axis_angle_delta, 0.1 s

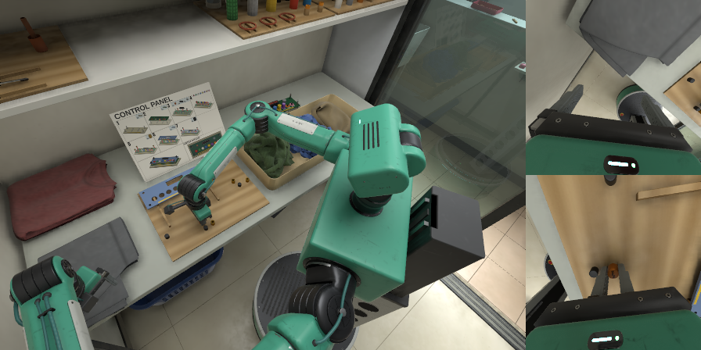R 533 66 875, 0 0 -100, 89 -45 0, 19. L 584 444 1021, 1 0 -100, 0 -100 0, 110. Base. Camera 180 417 1752, 20 -59 -78, -91 -40 6

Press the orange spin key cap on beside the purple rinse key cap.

right position: 0.0 0.0 0.6; gripper: 0.0
left position: 0.0 0.0 0.0
